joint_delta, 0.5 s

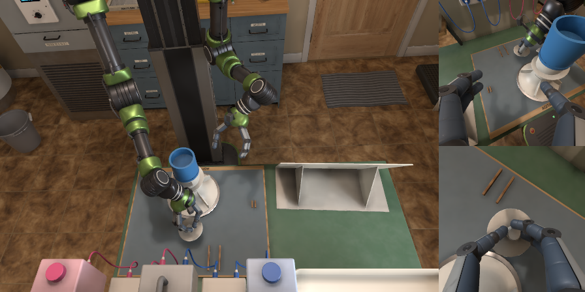R joints -20 24 55 38 -67 53, 634 40 888, 48 11 -87, 53 -83 18, 10, tips 0 -14 144, 12 6 143, -12 19 146. L joints 26 -21 124 58 -107 29, 422 197 1055, 69 -32 -65, -50 -86 -10, 97, tips 0 58 146, 12 -56 146, -12 -56 146. Torso joints 788. Base. Camera 1101 234 1983, -60 -6 -80, 2 100 -9

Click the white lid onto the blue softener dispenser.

R470462786444380697490t500511496i500499500m500486495 L500500499500500500501t500500500i500500500m500500500 B500500500
